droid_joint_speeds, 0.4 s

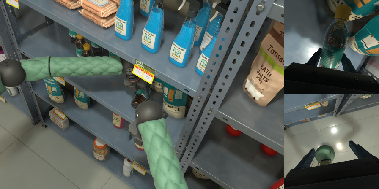R joints 98 62 -86 112 97 -99 51, 706 -352 199, 0 0 -100, 0 -100 0, 110. L joints 86 7 -84 58 87 -72 -119, 1011 -152 70, 18 -30 -94, 18 -93 33, 60. Torso joints 610. Camera 255 -563 1073, 57 31 -76, 57 -82 9

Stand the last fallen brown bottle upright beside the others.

[0.01, 0.00, 0.01, -0.01, 0.01, -0.01, -0.01, 0.00, 0.13, 0.50, -0.21, 0.81, -0.61, 0.31, 0.39, 0.54, -0.014]
